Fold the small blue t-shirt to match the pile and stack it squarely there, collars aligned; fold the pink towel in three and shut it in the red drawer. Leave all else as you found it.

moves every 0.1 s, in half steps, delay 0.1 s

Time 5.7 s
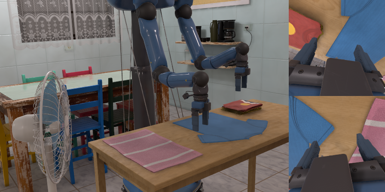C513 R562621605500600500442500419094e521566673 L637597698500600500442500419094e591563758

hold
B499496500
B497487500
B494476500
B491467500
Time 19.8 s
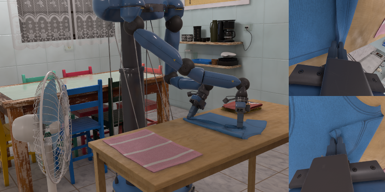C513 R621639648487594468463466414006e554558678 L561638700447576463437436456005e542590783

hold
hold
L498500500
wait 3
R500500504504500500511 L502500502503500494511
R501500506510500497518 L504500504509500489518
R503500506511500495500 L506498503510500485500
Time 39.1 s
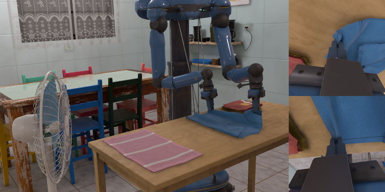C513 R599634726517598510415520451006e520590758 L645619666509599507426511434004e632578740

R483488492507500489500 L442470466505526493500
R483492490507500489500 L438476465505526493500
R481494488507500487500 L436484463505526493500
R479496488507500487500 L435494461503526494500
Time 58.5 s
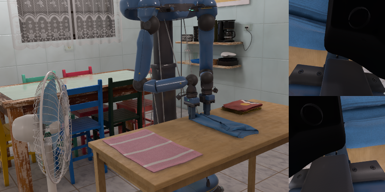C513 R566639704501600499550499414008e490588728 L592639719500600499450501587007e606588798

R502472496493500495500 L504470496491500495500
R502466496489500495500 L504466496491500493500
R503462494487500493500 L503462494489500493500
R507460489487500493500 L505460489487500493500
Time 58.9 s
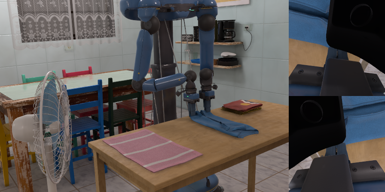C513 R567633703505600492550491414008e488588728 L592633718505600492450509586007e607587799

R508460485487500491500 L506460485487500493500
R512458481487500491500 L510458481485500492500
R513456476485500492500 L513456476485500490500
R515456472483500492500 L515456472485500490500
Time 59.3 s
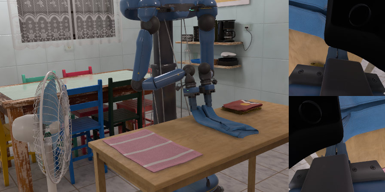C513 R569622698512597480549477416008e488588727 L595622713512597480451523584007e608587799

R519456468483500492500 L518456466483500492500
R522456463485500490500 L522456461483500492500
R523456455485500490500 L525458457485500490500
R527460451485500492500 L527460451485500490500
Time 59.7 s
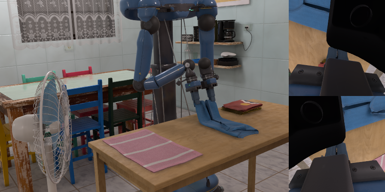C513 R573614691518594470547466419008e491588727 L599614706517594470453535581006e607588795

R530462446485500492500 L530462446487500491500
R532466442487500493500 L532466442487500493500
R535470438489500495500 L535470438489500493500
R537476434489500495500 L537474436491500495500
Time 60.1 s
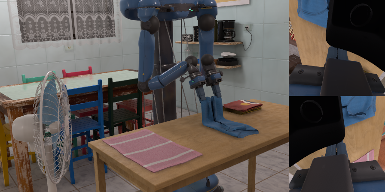C513 R582605676523589461545455423008e501590725 L607605691523589461455545577006e603590786

R539480431 L539480431494500497500
R539486431496500498500 L539488431
R539492431 L538494429
R537500432502500500500 L538498429500498500500
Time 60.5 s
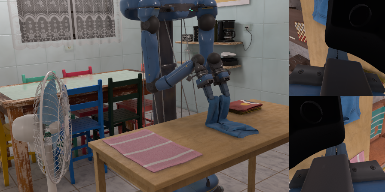C513 R590603661524588459544453424008e513590720 L616603676523588459456547576006e602590771

R537506432504500502500 L537504434504500502500
R537510434506500503500 L537510436506500503500
R535516438509500505500 L535518438509500505500
R534522442511500507500 L532522440511500507500
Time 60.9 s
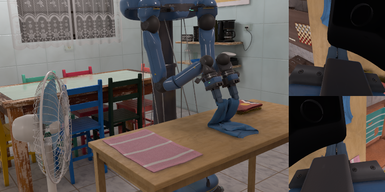C513 R597605648521591464546458422008e526588710 L623605663521591464454542578006e604588756

R530526446513500509500 L530526444513500509500
R527530451513500509500 L529530451515500508500
R525534455515500508500 L523534457515500508500
R522536459515500508500 L522536461515500508500
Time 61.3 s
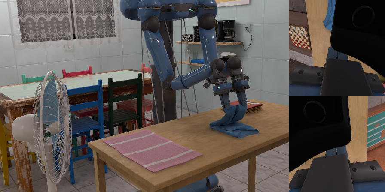C513 R603612637515595474548470418008e536583700 L629612652515595474452530582006e608583741

R518536466515500508500 L518538466515500508500
R517538472515500508500 L517538470515500508500
R513538476515500508500 L513538476513500509500
R510538481515500508500 L510538481513500509500
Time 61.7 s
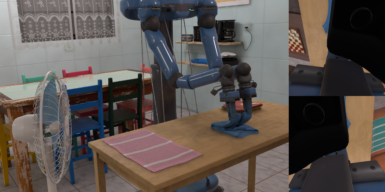C513 R607621630508599486550484415008e544577691 L633621645508599486450517585006e612577730

R508538485513500507500 L508536485513500509500
R507536489513500507500 L507534489513500507500
R503534494511500507500 L503534494511500507500
R501530494509500505500 L504532496509500505500
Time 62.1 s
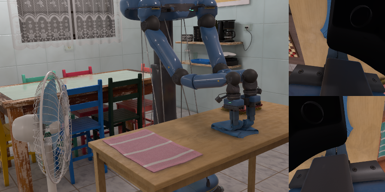C513 R609630627502600496550496414007e549571685 L634630642502600496450504586006e615572723

R502530496506500503500 L502530498509500505500
R502526498506500503500 L502526498506500503500
R500514500 L500514500
hold
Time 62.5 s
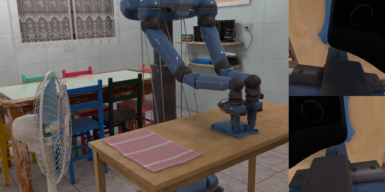C513 R609635626500600500551500414007e551568681 L635635642500600500450500586006e616568719

hold
hold
L500500500
hold
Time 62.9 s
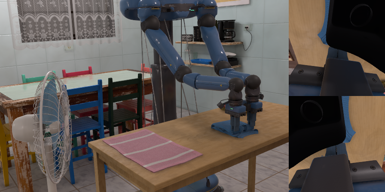C513 R609635627500600500550500414007e551568682 L635635642500600500450500586006e616569719

hold
hold
hold
hold
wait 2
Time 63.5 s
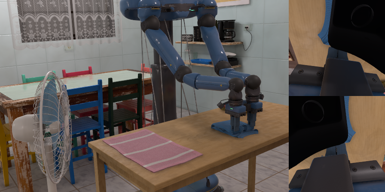C513 R609635627500600500550500414007e551568682 L635635642500600500450500586006e616568719

R500504502502500502500 L498504502502500502500
R498508504 L496508502
R498508504502500502500 L498508502502500502500
R498508502504500502513 L498508502504500502513
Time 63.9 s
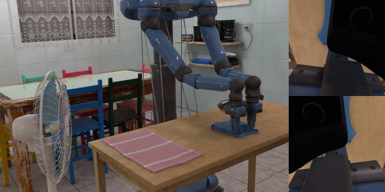C513 R609636627499600502550502414007e552568681 L634636642499600502450498586006e616568718

R502504498504500502500 L500504500504500504500
R504500496504500502524 L502500496504500504525
R503498494504500504500 L503500494504500502500
R503498492504500504534 L503500492504500502536
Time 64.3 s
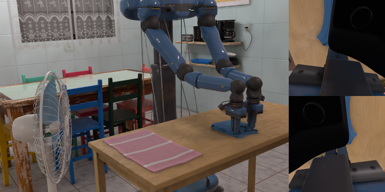C513 R609636626497600505550506414023e554564678 L635636641497600505450495586019e617565715

R503500494 L503498494504500502500
R505498493504500502517 L505496493504500502521
R503498494 L503498494504500504500
R503496494502500502500 L503498494
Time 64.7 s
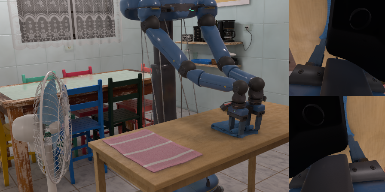C513 R610636625496600508550509414054e557560675 L636636639495600508450490586054e619559710

R502498496502500502500
R502498498
L500498500
hold
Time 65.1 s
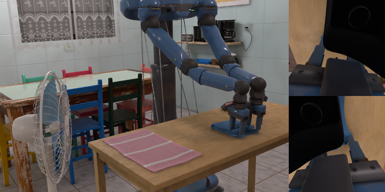C513 R611636624495600509550510414054e558557673 L636636639495600508450490586054e619558709

hold
hold
R500502502 L500504500
R500506502 L500508502
R498510502 L498508502
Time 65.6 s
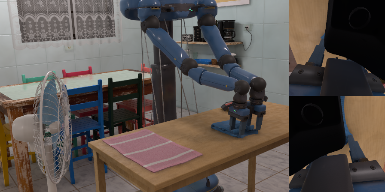C513 R611637624495600509550510414054e558557673 L636637639495600508450490586054e619558709

R498510500 L498510502
R498510500 L498510500
R500510502 L500510500
R500510502 L500510500
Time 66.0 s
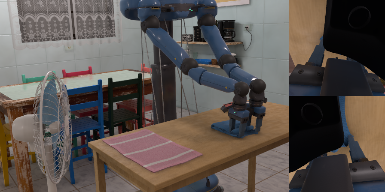C513 R610639625495599509550510414054e559557673 L636639639495600508450490586054e619557709

R500508500 L500510502
L500506500500500500500
R500504500
hold
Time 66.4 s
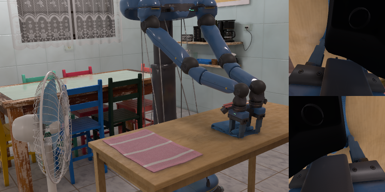C513 R610640625495600509550510414054e559556672 L636640639495599509450490586054e620556708

hold
hold
R500504500502500502500 L500508500504500502500
R500506502504500504494 L500508502506500503494
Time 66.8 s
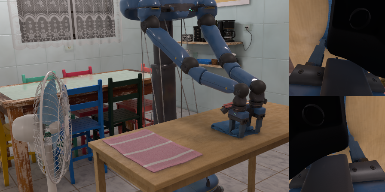C513 R610640625495599509550511414054e560554672 L635640640494599510450488586054e620554706

R498506502 L500506502504500504500
R498506502502500502490 L498506504504500502490
R496506504502500502490 L497506506502500502490
R496506504502500502496 L498506504502500502493
